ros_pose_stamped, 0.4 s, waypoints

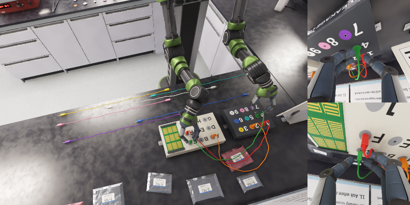R 735 -275 87, 56 -3 -83, -20 96 -17, 25, tips 0 -19 145, 12 28 148, -12 18 147. L 687 143 87, 51 -15 -85, 50 85 15, 20, tips 0 19 145, 12 -18 146, -12 -18 146. Base. Camera 972 -470 920, -51 7 -86, 24 97 -6
right_pose: {position: {x: 0.7351, y: -0.2745, z: 0.0874}, orientation: {x: -0.123, y: 0.948, z: -0.055, w: 0.288}}
right_gripper: {position: 0.0255}
right_thumb: {thumb_x: 0.0000, thumb_y: -0.0194, thumb_z: 0.1454}
right_index: {index_x: 0.0115, index_y: 0.0281, index_z: 0.1480}
right_middle: {middle_x: -0.0115, middle_y: 0.0183, middle_z: 0.1468}
left_pose: {position: {x: 0.6867, y: 0.1425, z: 0.0873}, orientation: {x: 0.274, y: 0.921, z: 0.000, w: 0.278}}
left_gripper: {position: 0.0197}
left_thumb: {thumb_x: 0.0000, thumb_y: 0.0188, thumb_z: 0.1452}
left_index: {index_x: 0.0115, index_y: -0.0179, index_z: 0.1464}
left_middle: {middle_x: -0.0115, middle_y: -0.0181, middle_z: 0.1465}
base: {forward: 0.0000, left: 0.0000, turn_left: 0.000}

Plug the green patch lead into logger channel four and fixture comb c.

right_pose: {position: {x: 0.7359, y: -0.2748, z: 0.0896}, orientation: {x: -0.123, y: 0.951, z: -0.044, w: 0.281}}
right_gripper: {position: 0.0211}
right_thumb: {thumb_x: 0.0000, thumb_y: -0.0197, thumb_z: 0.1458}
right_index: {index_x: 0.0115, index_y: 0.0187, index_z: 0.1469}
right_middle: {middle_x: -0.0115, middle_y: 0.0190, middle_z: 0.1469}
left_pose: {position: {x: 0.6865, y: 0.1434, z: 0.0871}, orientation: {x: 0.274, y: 0.921, z: 0.000, w: 0.278}}
left_gripper: {position: 0.0202}
left_thumb: {thumb_x: 0.0000, thumb_y: 0.0180, thumb_z: 0.1444}
left_index: {index_x: 0.0115, index_y: -0.0172, index_z: 0.1462}
left_middle: {middle_x: -0.0115, middle_y: -0.0180, middle_z: 0.1465}
base: {forward: 0.0006, left: -0.0007, turn_left: -0.001}
